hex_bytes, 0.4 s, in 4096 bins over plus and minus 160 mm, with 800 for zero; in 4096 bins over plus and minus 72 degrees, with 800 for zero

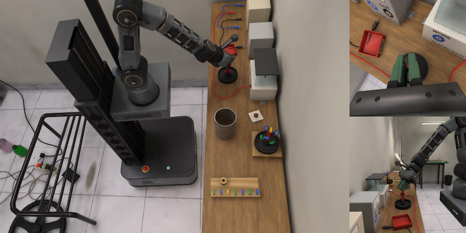R 110 914 842, 58 73 37, 53 0 -85, 8. Base. Camera 1028, -13 84 52, 99 15 0

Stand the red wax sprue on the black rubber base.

7F580780A800800800EB1800800800
